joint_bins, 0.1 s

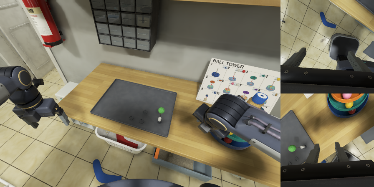R joints -48 -19 -21 129 -51 70 95, 324 -260 245, 40 -22 -89, -75 -63 -18, 40. L joints 7 -6 -4 105 -20 77 -2, 326 353 251, 0 0 -100, 9 -100 0, 110. Torso joints 495. Base. Head 0 45. Camera 52 -1 692, 71 0 -71, 0 -100 0

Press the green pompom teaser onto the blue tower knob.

126 139 135 133 118 124 142 92 128 128 128 128 128 128 128 255 128 128 128 128 128 128
